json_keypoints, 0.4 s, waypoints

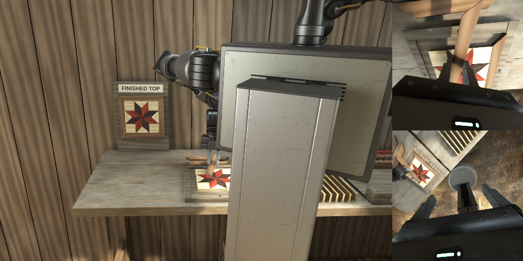R 317 13 453, 0 0 -100, 0 -100 0, 110. L 383 364 77, 0 0 -100, 23 -97 0, 26. Base. Camera -673 -91 654, 83 43 -35, 46 -89 2
{"right": {"points": [316.9, 12.6, 572.8, 316.8, 77.5, 452.8, 316.7, -52.5, 452.9]}, "left": {"points": [382.7, 364.2, 197.3, 387.9, 341.6, 77.3, 377.3, 386.7, 77.3]}, "base": [0.0, 0.0, 0.000]}

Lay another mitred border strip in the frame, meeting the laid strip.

{"right": {"points": [316.9, 12.5, 572.7, 316.9, 77.5, 452.7, 316.8, -52.5, 452.7]}, "left": {"points": [323.6, 323.8, 196.7, 320.6, 314.1, 76.8, 326.6, 333.2, 76.7]}}
